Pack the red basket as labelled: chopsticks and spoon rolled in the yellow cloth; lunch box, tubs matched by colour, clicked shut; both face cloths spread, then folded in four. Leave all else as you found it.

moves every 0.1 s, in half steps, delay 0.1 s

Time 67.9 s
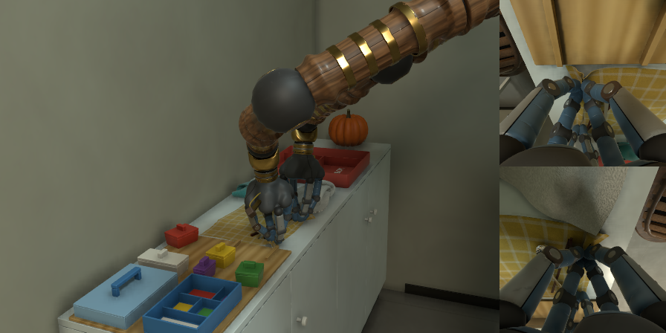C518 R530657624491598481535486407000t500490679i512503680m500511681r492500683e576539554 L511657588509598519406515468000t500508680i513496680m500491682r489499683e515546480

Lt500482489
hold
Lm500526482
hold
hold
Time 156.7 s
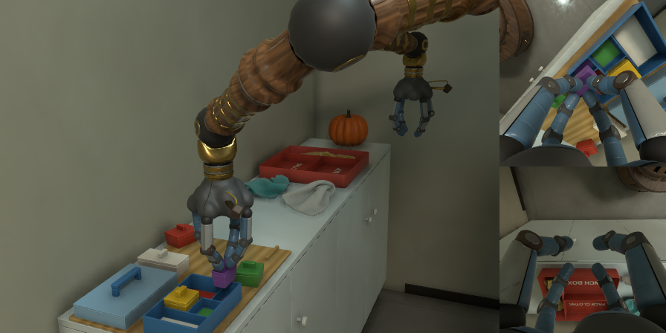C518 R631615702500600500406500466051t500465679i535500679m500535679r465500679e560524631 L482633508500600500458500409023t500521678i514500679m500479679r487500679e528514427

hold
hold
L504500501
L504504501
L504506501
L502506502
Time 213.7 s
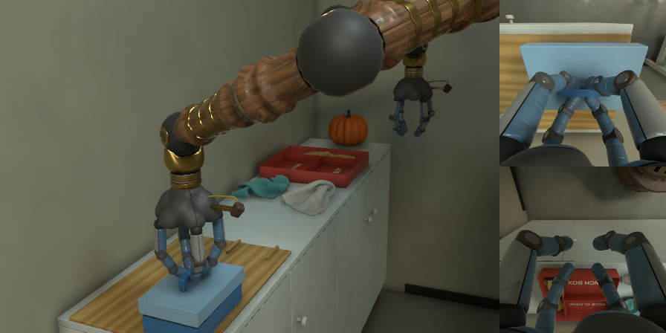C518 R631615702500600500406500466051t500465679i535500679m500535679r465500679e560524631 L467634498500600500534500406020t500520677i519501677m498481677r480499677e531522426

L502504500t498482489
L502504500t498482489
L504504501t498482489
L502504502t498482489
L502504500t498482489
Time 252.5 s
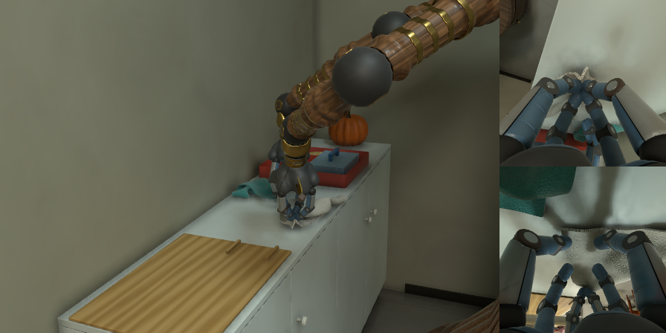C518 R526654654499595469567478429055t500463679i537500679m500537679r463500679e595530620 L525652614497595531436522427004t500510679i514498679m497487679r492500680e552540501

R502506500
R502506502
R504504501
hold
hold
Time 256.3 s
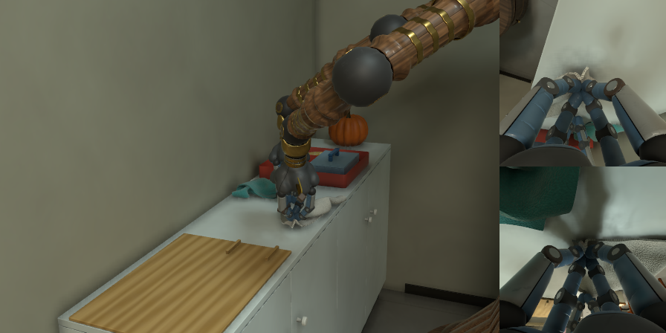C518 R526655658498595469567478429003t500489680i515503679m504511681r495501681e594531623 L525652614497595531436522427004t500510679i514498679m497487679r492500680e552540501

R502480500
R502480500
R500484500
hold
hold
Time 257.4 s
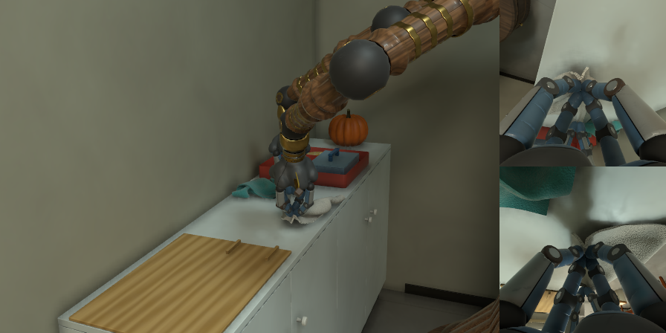C518 R526645656498595470565479427003t500489680i515503679m504511681r495501681e595522616 L524646612499595530431521431004t500510679i514498679m497487679r492500680e550533500

R514442482502506500500 L494440485500518500500
R511440478502508500500 L494440483500518498500e489446491
R513442476500510500500 L493442481498518498500
R515444476500512500500 L493442481498518500500
R515446476502512500500i476497485 L493444479498516500500
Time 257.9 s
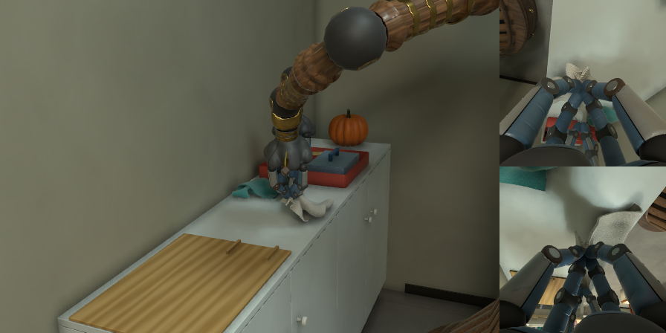C518 R529630650495596471559480422003t500489680i515503679m504511681r495501681e599510605 L522630607504596529420521444004t500510679i513498679m497487679r492500680e548519496

R514444472502514498500e523468461 L493444477498514500500
R516446470502514498500 L495446474498514500500
R516446470500514500500 L495446476500516500500
R516446472500514500500 L493446477500516500500
R516446472500514498500 L493446479498514498500e503468490
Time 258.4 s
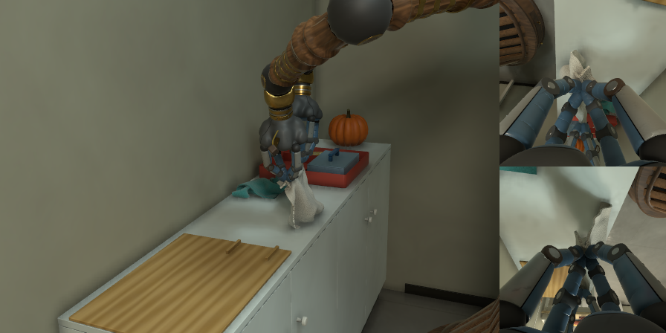C518 R532615642491596474548481414003t500489680i515503679m504511681r495501681e606499593 L520616601508596527413520456003t500510679i513498678m497487679r492500680e550508491

R516448472500514498500 L493448479498514498500e503464490
R517454476500514500500 L496454482500514500500e506472487
R513460478500510500500 L498460484500512500500
R510470483500508500500 L498470488500508500500
R507480489500506500500 L499478492500506500500
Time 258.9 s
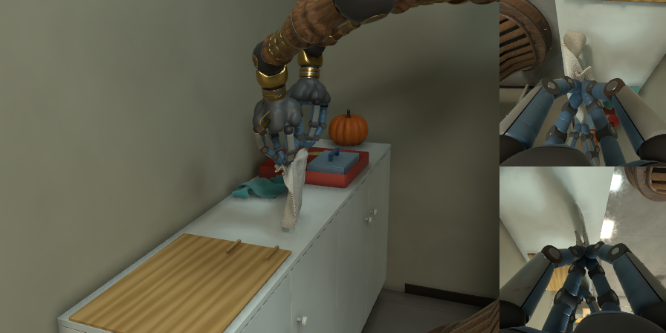C518 R536603635489596475538481409003t500489680i515503679m504511681r495501681e612490586 L518603595511596526408519466003t500510679i512498678m497487679r492500680e552501488

R505490495
L502496500
L502498502
hold
hold
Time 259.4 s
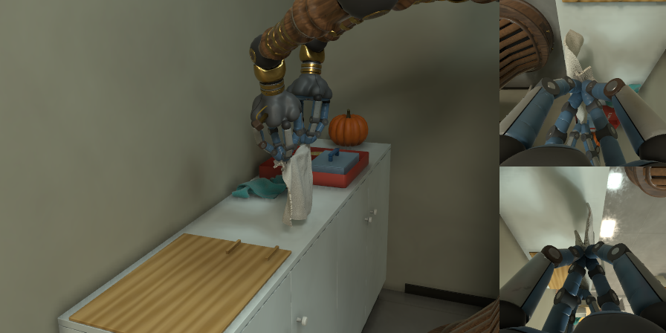C518 R536601634488596475536481409003t500489680i515503679m504511681r495501681e613489585 L518602594512596525407520468003t500510679i512498678m497487678r492500680e552500487

hold
hold
hold
hold
hold
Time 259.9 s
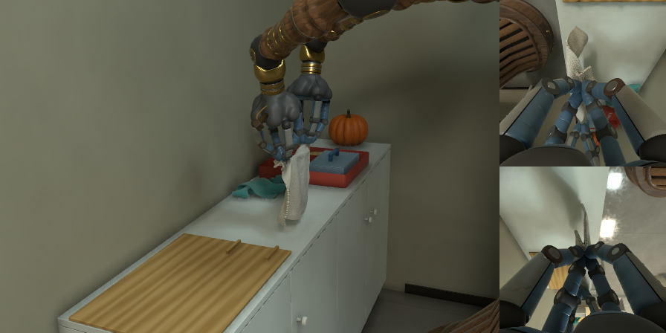C518 R536601634488596475536481409003t500489680i515503679m504511681r495501681e613489585 L518602594512596525407520468003t500510679i512498678m497487678r492500680e552500487

hold
hold
hold
hold
hold
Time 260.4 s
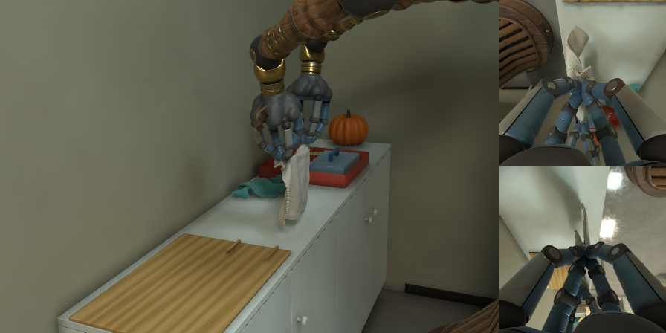C518 R536601634488596475536481409003t500489680i515503679m504511681r495501681e613489585 L518602594512596525407520468003t500510679i512498678m497487678r492500680e552500487

hold
hold
hold
hold
hold
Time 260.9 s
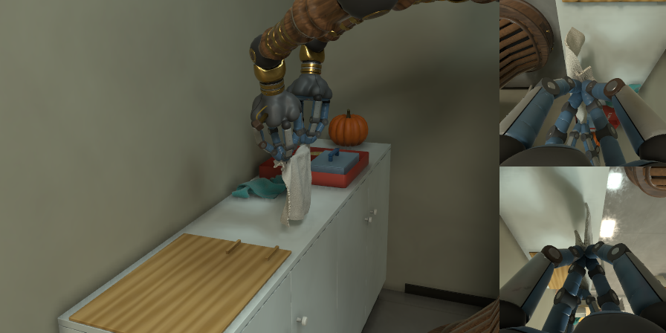C518 R536601634488596475536481409003t500489680i515503679m504511681r495501681e613489585 L518602594512596525407520468003t500510679i512498678m497487678r492500680e552500487

hold
hold
hold
hold
hold
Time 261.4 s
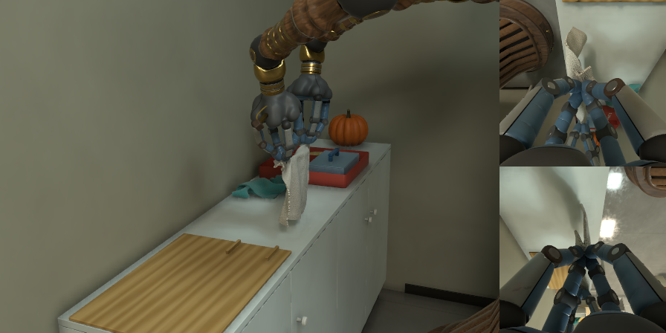C518 R536601634488596475536481409003t500489680i515503679m504511681r495501681e613489585 L518602594512596525407520468003t500510679i512498678m497487678r492500680e552500487

hold
hold
hold
hold
hold
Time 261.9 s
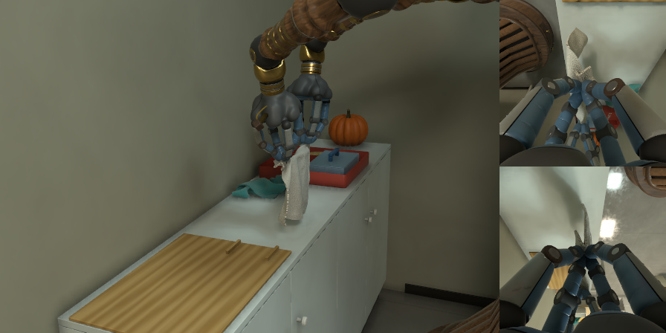C518 R536601634488596475536481409003t500489680i515503679m504511681r495501681e613489585 L518602594512596525407520468003t500510679i512498678m497487678r492500680e552500487

hold
hold
hold
hold
hold
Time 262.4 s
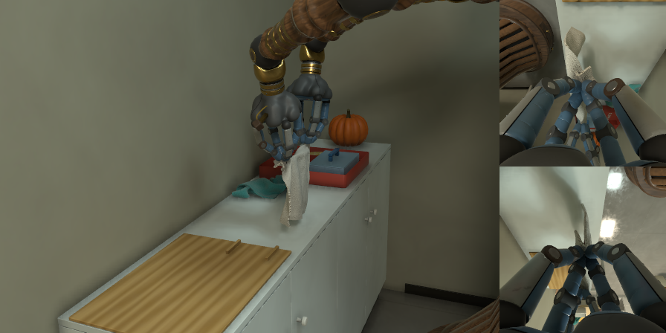C518 R536601634488596475536481409003t500489680i515503679m504511681r495501681e613489585 L518602594512596525407520468003t500510679i512498678m497487678r492500680e552500487

hold
hold
hold
hold
hold
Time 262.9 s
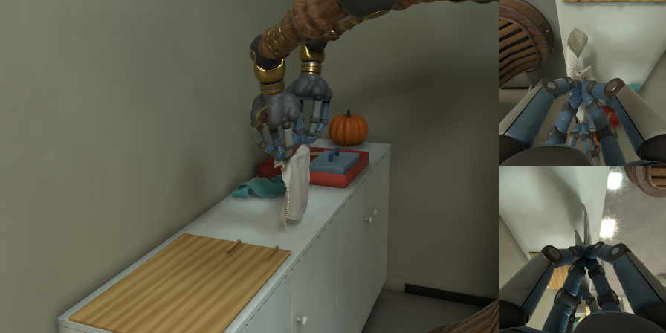C518 R536601634488596475536481409003t500489680i515503679m504511681r495501681e613489585 L518602594512596525407520468003t500510679i512498678m497487678r492500680e552500487

hold
hold
hold
hold
hold
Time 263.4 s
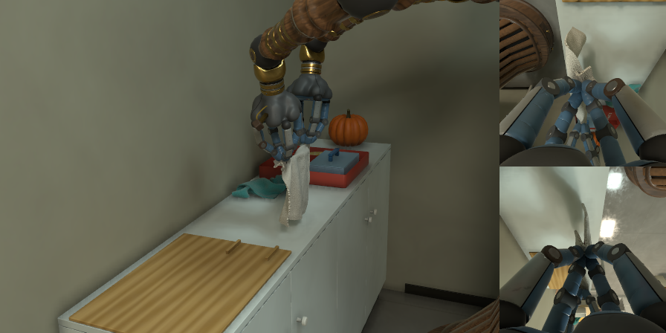C518 R536601634488596475536481409003t500489680i515503679m504511681r495501681e613489585 L518602594512596525407520468003t500510679i512498678m497487678r492500680e552500487

hold
hold
R504506499 L504506501
R506516499 L506516499
R508526499 L506526499
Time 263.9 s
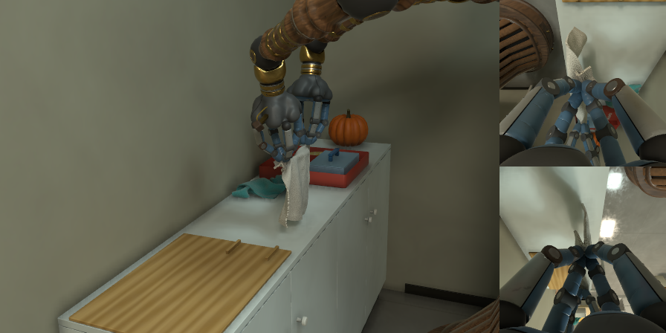C518 R536603634488596475536481409003t500489680i515503679m504511681r495501681e613490585 L518604594512596525407520468003t500510679i512498678m497487678r492500680e552502487

R508532499 L506532499e497520506
R506538499 L506538499e497522506
R502540502 L502538502e497526506
R491536507 L493536505e492528515
R481530511 L481530511
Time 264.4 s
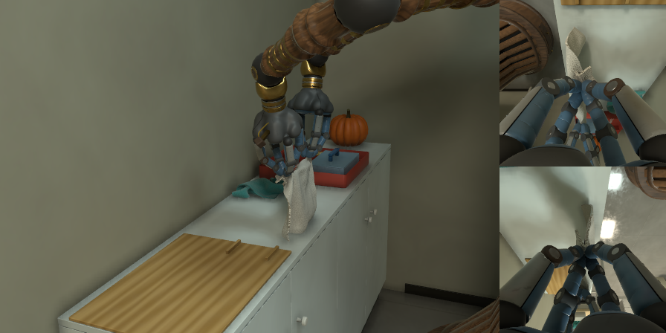C518 R536613634488596475536481409003t500489680i515503679m504511681r495501681e611497587 L518614594512596525407520468003t500510679i512498678m497487678r492500680e551507489

R474526516 L472526514
R470524518 L470524518
R470522516 L468520516
R470520516 L470520516
R470522516 L472522516
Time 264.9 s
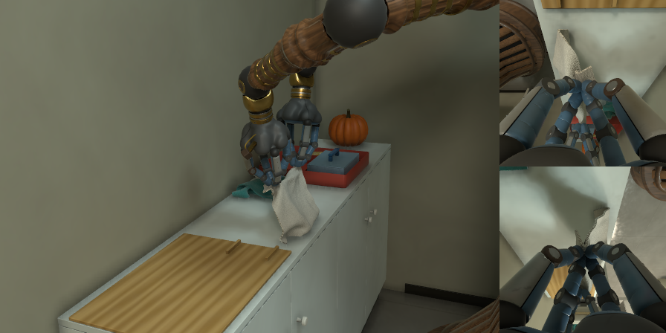C518 R527620638489596475536481409003t500489680i515503679m504511681r495501681e605503594 L509621598512596525407520468003t500510679i512498678m497487678r492500680e547514496

R472524516 L472524516e484518532
R472526516 L472524516
R472526516 L472524514
R472526514 L474526514
R474526514 L472526514
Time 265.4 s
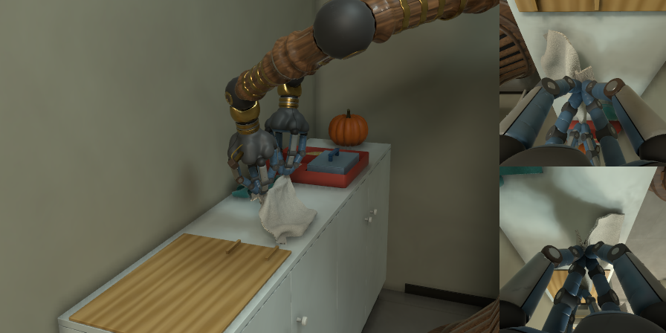C518 R519628642489596475536481409003t500489680i515503679m504511681r495501681e600510603 L500629602512596525407520468003t500510679i512498678m497487678r492500680e544519504

R474526516 L474526516
R472526516 L474526514
R474526516 L474526516e489522538
R474526516 L472526514e487520540
R474526514 L472526516
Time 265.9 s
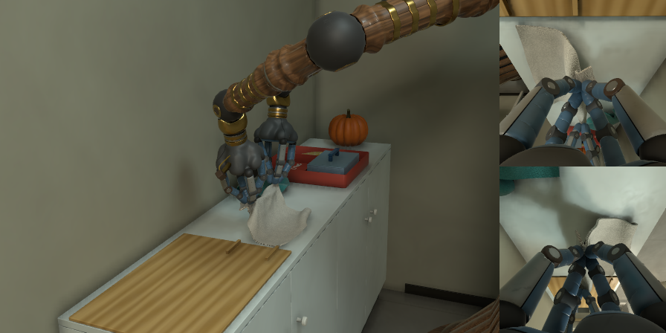C518 R510636646489596475536481409003t500489680i515503679m504511681r495501681e595517612 L492637606512596525407520468003t500510679i512498678m497487678r492500680e541525513

R474526514 L474526514
R472524514 L474526516
R474526516 L474526514
R474526516 L474526516
R474528516 L472524514
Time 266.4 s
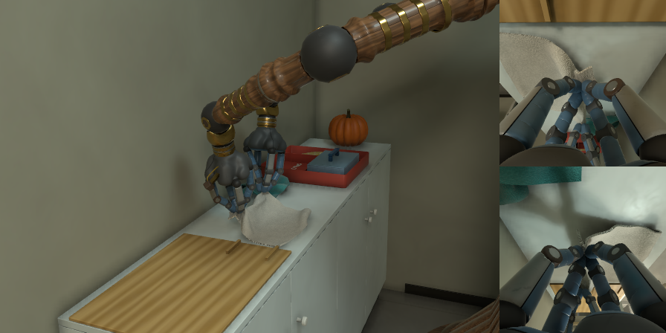C518 R502644650489596475536481409003t500489680i515503679m504511681r495501681e592525624 L484644610512596525407520468003t500510679i512498678m497487678r492500680e540532523

R472526514 L474526514
R474524516 L472526514e493520555
R476518513 L474520514
R479514513 L479514513
R485508510 L485508510
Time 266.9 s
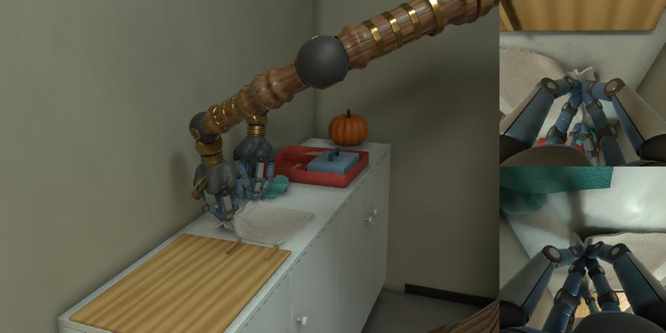C518 R494651653489596475536481409003t500489680i515503679m504511681r495501681e590533639 L476651614512596525407520468003t500510679i512498678m497487678r492500680e539537534

R491506507 L489504506
hold
hold
hold
L502498502
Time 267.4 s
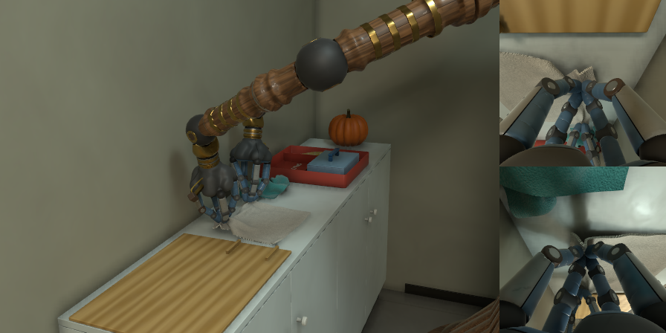C518 R492652654488596475536481409003t500489680i515503679m504511681r495501681e590535643 L474652614512596525407520468003t500510679i512498678m497487678r492500680e539538536

L502498502
R506496501
R506494501
hold
hold
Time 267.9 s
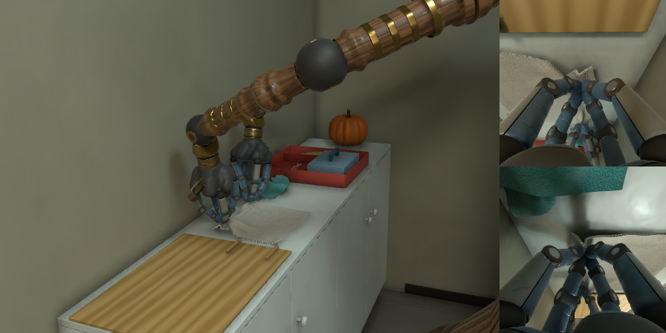C518 R493651654488596475536481409003t500489680i515503679m504511681r495501681e590534642 L474652615512596525407520468003t500510679i512498678m497487678r492500680e539538536

hold
R504504501 L500502502
R502510500 L498508502
R502512500 L501510504
R502512500 L501508504
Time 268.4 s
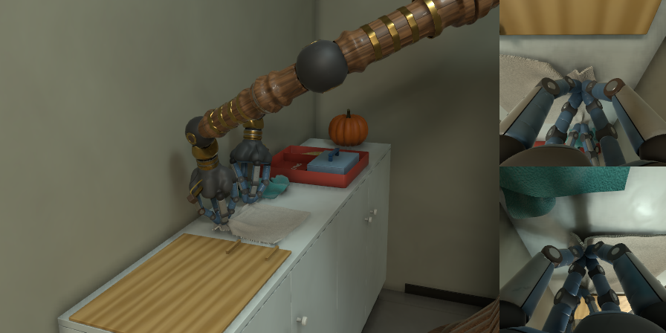C518 R492654654488596475536481409003t500489680i515503679m504511681r495501681e590536645 L473654615512596525407520468003t500510679i512498678m497487678r492500680e539539538

R502512500 L498508502
R502510502 L498508502
R504504499 L500504500
hold
L504500499
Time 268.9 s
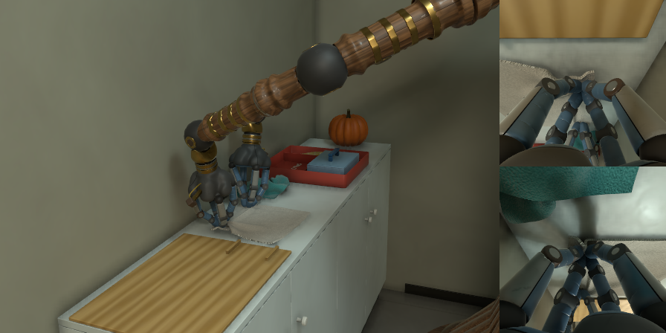C518 R492656654488596475536481409003t500489680i515502679m504511681r495501681e590539649 L473656615512596525407520468003t500510679i512498678m497487678r492500680e539541540

hold
Rt500518489i477498486m496473482r527499484 Lt500485491i480502487m503521486r525500483
R504498501t500508493i487498491m496485488r514499491 L500498500t500495495i490502492m503511492r513500490
R502498502t500488499i507497497m496508495r488499498 L498498498t500516501i510502498m503491498r489500496
R502498502t500474501i520498500m496523498r470499497 L498498498t500520500i523502501m503477501r473500499
R502496500t500479500i523498501m497526500r468500497 L498496500t500524501i526501503m502475502r471500500
